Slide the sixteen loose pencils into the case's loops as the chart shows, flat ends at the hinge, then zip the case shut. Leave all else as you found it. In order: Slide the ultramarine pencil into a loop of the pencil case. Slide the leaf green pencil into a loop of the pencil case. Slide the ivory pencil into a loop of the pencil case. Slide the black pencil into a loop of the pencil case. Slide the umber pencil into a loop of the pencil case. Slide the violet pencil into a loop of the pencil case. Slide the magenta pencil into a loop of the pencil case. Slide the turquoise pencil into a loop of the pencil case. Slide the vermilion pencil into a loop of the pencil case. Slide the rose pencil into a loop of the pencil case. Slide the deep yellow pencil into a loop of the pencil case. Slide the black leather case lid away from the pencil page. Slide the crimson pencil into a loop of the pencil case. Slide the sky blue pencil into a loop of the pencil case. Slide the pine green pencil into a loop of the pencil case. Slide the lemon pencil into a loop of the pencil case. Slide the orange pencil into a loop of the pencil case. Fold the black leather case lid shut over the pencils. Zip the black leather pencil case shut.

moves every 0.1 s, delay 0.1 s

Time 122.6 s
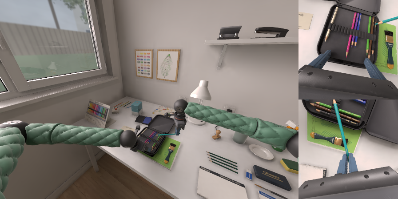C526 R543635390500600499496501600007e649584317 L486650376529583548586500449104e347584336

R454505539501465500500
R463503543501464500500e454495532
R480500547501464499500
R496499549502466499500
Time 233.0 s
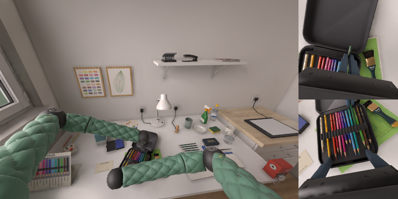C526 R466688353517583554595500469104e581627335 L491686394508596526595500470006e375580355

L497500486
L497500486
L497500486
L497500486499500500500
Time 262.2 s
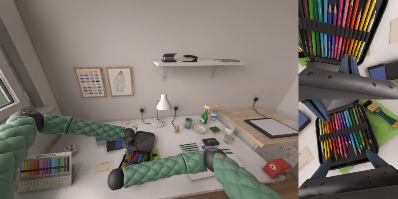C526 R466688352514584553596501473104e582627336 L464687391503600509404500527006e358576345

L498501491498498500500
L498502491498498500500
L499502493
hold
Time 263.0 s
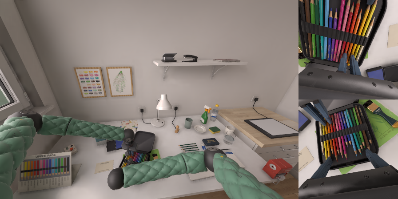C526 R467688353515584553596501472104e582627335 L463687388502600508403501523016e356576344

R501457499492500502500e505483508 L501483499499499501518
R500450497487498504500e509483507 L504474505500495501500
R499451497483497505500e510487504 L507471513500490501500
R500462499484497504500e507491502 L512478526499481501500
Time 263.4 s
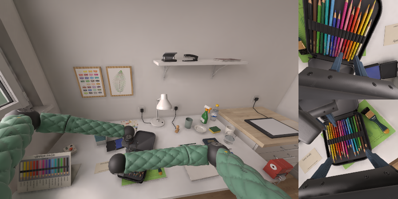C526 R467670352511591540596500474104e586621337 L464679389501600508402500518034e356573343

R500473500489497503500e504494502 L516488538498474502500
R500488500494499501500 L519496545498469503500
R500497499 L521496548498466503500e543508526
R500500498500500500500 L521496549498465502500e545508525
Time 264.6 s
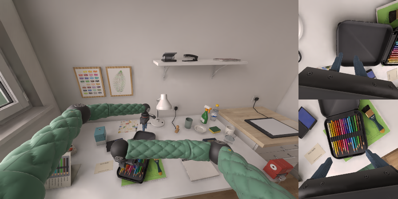C526 R466662352507596527597500476104e587618337 L488674446497599489465489407034e402578365

L506509511500491500500e527517503
L502508503
L500503500501499500500
hold
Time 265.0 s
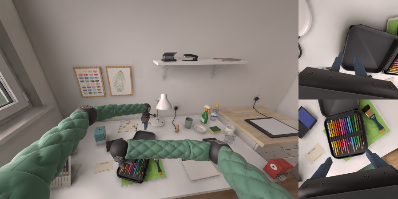C526 R466661352507596527597500476104e587618337 L490678451498599488477488403034e410582366

hold
hold
hold
R503499502500495500486 L502505500
R506500505499489500500 L502512502
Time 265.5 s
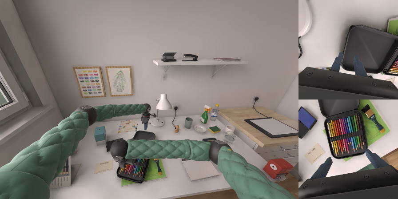C526 R466661352507596527597500476104e587618337 L490678451498599489477489403034e410582366

R511501510499481501500 L503519502500501501500
R516501513499474501500 L503522503
R519501515498469500500e533477499 L503520501
R520502517498466499500 L502516500
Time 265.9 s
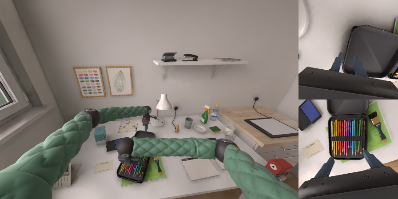C526 R470662356499596527600500502090e595614337 L491685452498599488477488404034e415587366

R520501518498465499500 L500511500
R520502517498463499500 L500510498501500500466
R521502517498464499500 L500505498
R521502516498464499500
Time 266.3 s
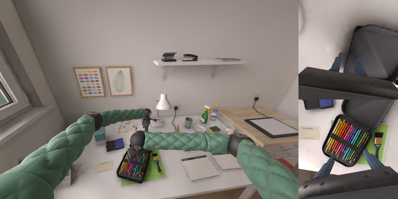C526 R478664364488597520585500552090e609604336 L491692452498599489476489403029e417591366

R522501517498464499500e520481497
R521502516499465498500 Le515504501
R522502517499464498500
R522502516499464498500
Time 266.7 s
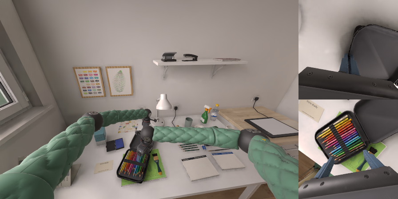C526 R487665371482598509547500588090e617596334 L491693452498599489476489404005e417591366

R523501517500464498500 L500498499500500500500
R523502517500464498500
R523502517500464498500
R523501517501464498500e498492503
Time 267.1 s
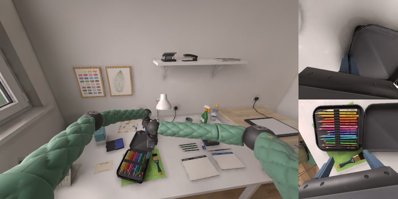C526 R496667379483598499496501600090e621591333 L491693452497599489476488404005e417591366

R523501518502464498500e498492503
R523502518502464498500e495495504
R523502517501464498500e495495504
R523501518502464498500
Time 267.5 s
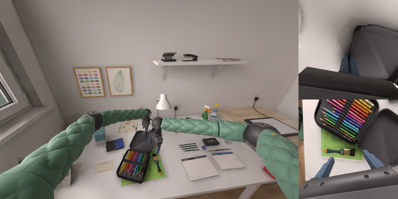C526 R506668387488599492446500584090e622586334 L490693452497599489476488404005e417591366

R523502518502464498500
R524502518502464498500
R522501517502467499500
R519501516502470500500e495499503
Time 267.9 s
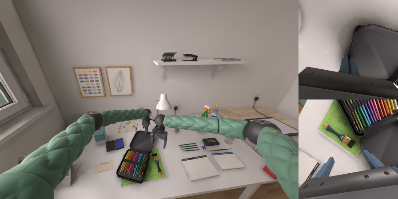C526 R516669395495599490411501545090e622584334 L490693452497599489476488404005e417591366

R514501511502478500500e495498503
R510500507502485500500
R504499502501493500500
R501499500
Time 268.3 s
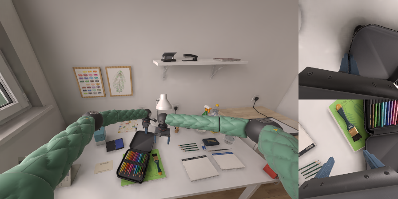C526 R522670400499600491401500513090e623582334 L490693452497599489476488404005e416591366

hold
hold
hold
hold
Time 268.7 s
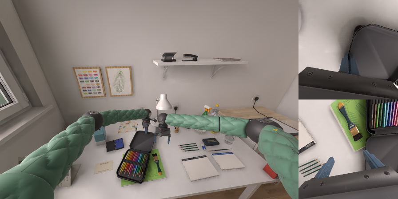C526 R523670401499600491401500511090e623582334 L490693452497599489476488404005e417591366

hold
R499498499
hold
hold
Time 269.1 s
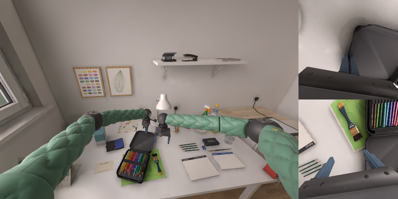C526 R522670401499600491401500511090e623582334 L490693452497599489476488404005e417591366

hold
L497496500502499500500
L493494501503497500500
L486494502502495499500
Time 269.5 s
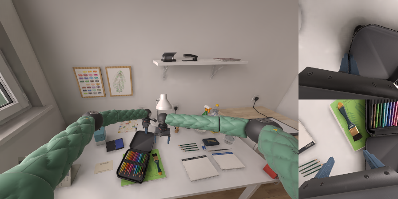C526 R522670401499600491401500511090e623582334 L490693452497599489476489403005e416590366

L482496502501494499500
L480497502501493500500
L479498501501493500500
L479496501501493500500
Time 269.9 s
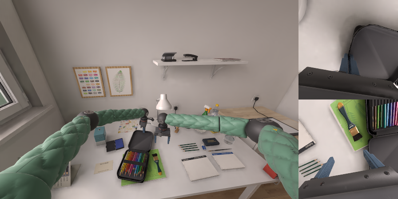C526 R522670401499600491401500511090e623582334 L483691454498600491485491402005e410590365

L479495501502493500500e496502499
L484494500502494500500
L488493500502496500500
L494488499505498500500
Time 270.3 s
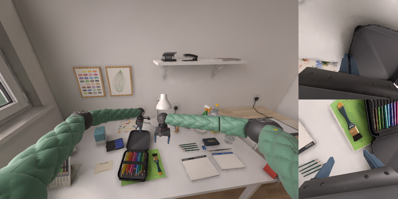C526 R522670401499600491401500511090e623581334 L475690454500600493495493400005e403588363

L498482499509500500500
L500473497513500500500
L500466495517500500500e479480496
L500462492519500500500e476477494
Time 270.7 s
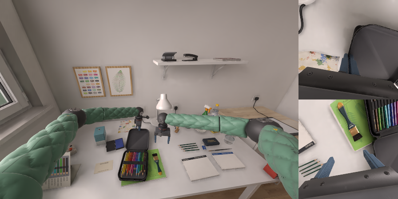C526 R522670401499600491401500511090e623581334 L473684454500600505497505400005e394582361

L500461489520500500500e476479493
L500462485519501500500e474484490
R501499499 L500464483519501500500e478487491
L500465480519500499500e477489489
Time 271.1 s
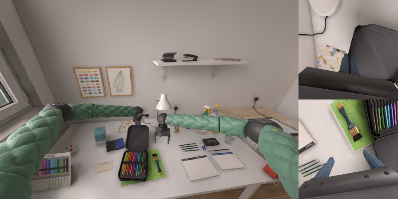C526 R523670401499600491401500511090e623582335 L473668451501594534497534406005e379571357

L501466478519500499500
L501469475519501500500
L500471473519501500500
L499474472518500500500
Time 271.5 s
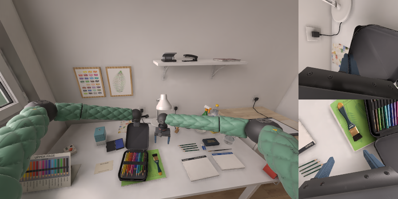C526 R523671401499600491401500511090e623582335 L473654442502580561497561420005e367567351

L500476470519500500500
L500479468519500500500e487510491
L500481466519500500500e489511492
L500484465518501500500e493514493
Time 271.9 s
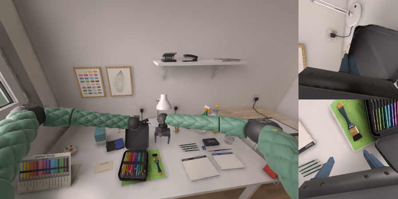C526 R523670401499600491401500511090e623582335 L473643431502558581498581442005e359569346

L500486464518501500500e493516493
L500489462518500500500e496518495
L500492462519500500500e498521496
L500494462519500500500e500522497
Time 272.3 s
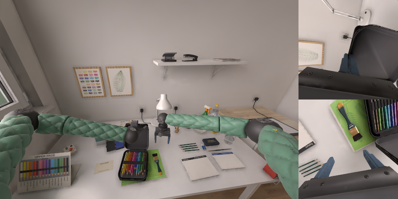C526 R523670401499600491401500511090e623582335 L472636416503533594499595467005e355574342

L500497463518500500500e502522498
L500499465517500500500e503521499
L500501468515500500500e507519501
L500502474513500500500
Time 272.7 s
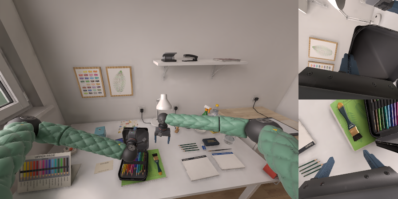C526 R523670401499600491401500511090e623582335 L472634400503505600500600495005e354583340

L500503479510500500500
L500502486506500500500
L501501493503500501500
L501501497
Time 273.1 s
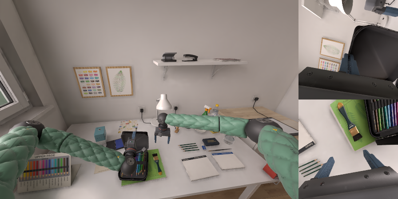C526 R523670401499600491401500511090e623582335 L472634392503490599501599510005e356588340

hold
hold
hold
L501501503500500500531
L501501507499500500500
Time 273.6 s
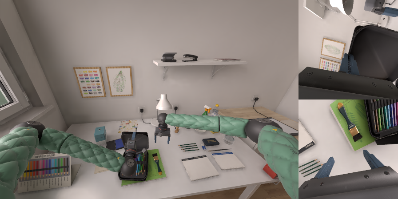C526 R523670402499600491401500511090e623582335 L472635391503488599500599512005e356589340

L501500507493500501500e500493502
L501498505487500501500e497487501
L501497503484500501500e495486499
L500497503482500501500
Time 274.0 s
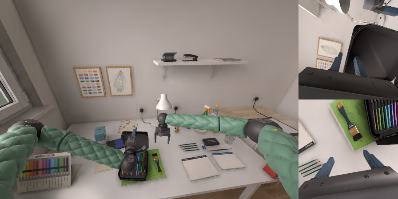C526 R523670401499600491401500511090e623582335 L472635394503498600500600502036e355586340

L500498504480500501500
L501499504480500500500e497483500
L502500504480500500500e499481502
L501502502480500501500
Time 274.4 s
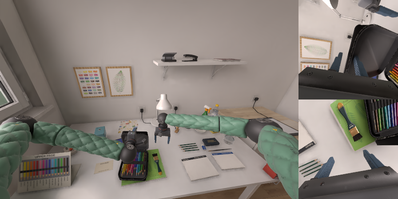C526 R523670402499600491401500511090e623582335 L472635396503526597499597474036e352579339

L501504499481500501500
L500505496481500501500
L500506491482500500500
L501506486484500500500
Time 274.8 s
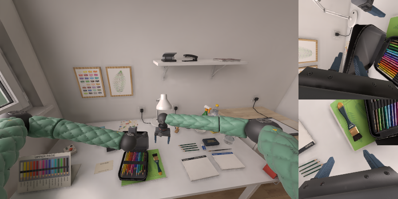C526 R523671401499600491401500511090e623582335 L472637396503552585498585448036e350573339

L501507480488500501500e501496502
L500508473493500501500e501501501
L500511466497500500500e502507500
L500513462499500500508
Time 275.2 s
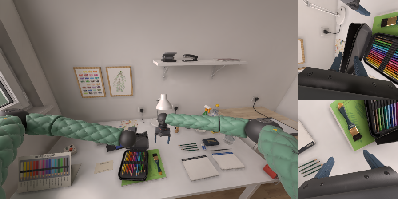C526 R523670401499600491401500511090e623582335 L472640388502566575498575434036e349571338

L500516461
L500518463500500500516
L500522465e505517501
L500525469500500500506
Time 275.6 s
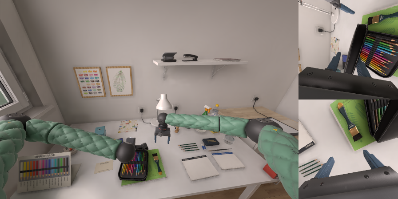C526 R523670401499600491401500511090e623582335 L471647373503567574498574433052e349577337

L501528471
L500532473
L500534478e507523500
L500534482e508520501
